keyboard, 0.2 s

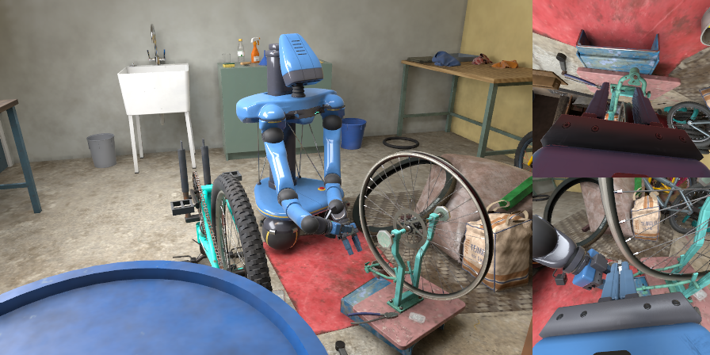R 342 892 1568, 81 37 46, 54 -18 -82, 5. L 391 1036 1615, 34 75 -57, 87 -1 50, 42. Base. Camera 1270, -1 38 93, 100 2 0

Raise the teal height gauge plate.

R> x5 L> d31 f17 s6 k1 q3
